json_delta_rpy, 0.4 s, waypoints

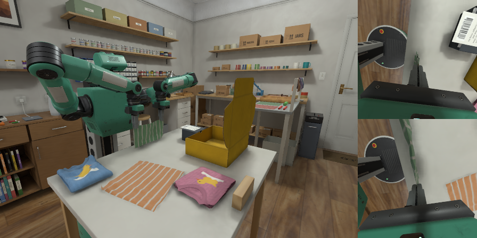R 358 -45 135, 1 0 -100, 100 0 1, 2. L 354 162 134, -1 0 -100, 100 0 -1, 2. Base. Camera 1094 -590 401, -60 76 -25, 78 62 0

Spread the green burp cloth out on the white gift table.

{"right": {"position": {"x": 33.3, "y": -1.3, "z": -30.1}, "rotation": {"roll": 0.2, "pitch": 7.3, "yaw": 0.1}, "grip": 0.01}, "left": {"position": {"x": 33.1, "y": -1.3, "z": -29.9}, "rotation": {"roll": 0.2, "pitch": 7.4, "yaw": 0.0}, "grip": 0.01}, "base": {"forward": -0.1, "left": 0.1, "turn_left": 0.0}}
